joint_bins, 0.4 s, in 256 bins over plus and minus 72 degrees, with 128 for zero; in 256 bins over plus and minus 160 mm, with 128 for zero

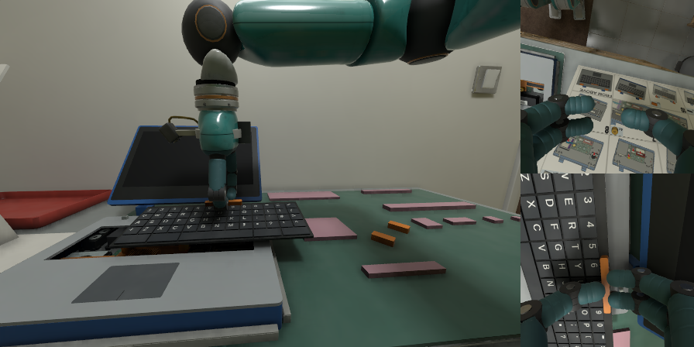R joints 115 46 -80 107 88 -85 97, 471 -35 63, 12 -3 -99, 98 -18 12, 1, tips 0 -11 129, 12 8 131, -12 8 130. L joints 108 103 -52 119 118 -108 -42, 371 342 250, 0 1 -100, 1 100 1, 24, tips 0 22 129, 12 -20 131, -12 -20 130. Torso joints 402. Base. Camera 188 -24 165, 95 -25 -18, -25 -97 0

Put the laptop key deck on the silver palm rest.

133 109 126 112 125 128 132 0 128 128 128 128 128 128 128 128 128 128 128 128 128 128 128 128 49 128 128 128 128 128 128 128 128 128 128 128 128 128
